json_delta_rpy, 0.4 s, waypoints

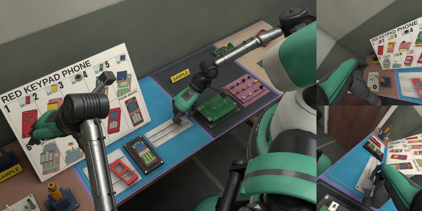R 354 -208 22, 0 0 -100, 49 87 0, 22, tips 17 21 106, 17 72 108, 6 44 74, -10 41 66, -22 39 60. L 520 224 350, 0 0 -100, -100 0 0, 96, tips 15 12 123, 21 -106 124, 4 -106 125, -13 -107 122, -28 -104 102. Base. Camera 164 511 956, 25 -60 -76, -91 -41 2

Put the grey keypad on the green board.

{"right": {"position": {"x": 5.8, "y": 2.9, "z": -14.2}, "rotation": {"roll": 0.0, "pitch": 0.1, "yaw": -0.7}, "thumb": {"thumb_x": -0.2, "thumb_y": 0.6, "thumb_z": 0.1}, "index": {"index_x": -0.4, "index_y": -0.1, "index_z": 0.0}, "middle": {"middle_x": 0.0, "middle_y": 0.0, "middle_z": -0.1}, "ring": {"ring_x": 0.0, "ring_y": 0.1, "ring_z": 0.0}, "little": {"little_x": 0.2, "little_y": 0.0, "little_z": 0.1}}, "left": {"position": {"x": 0.4, "y": 0.0, "z": -0.2}}, "base": {"forward": 0.1, "left": 0.2, "turn_left": 0.0}}
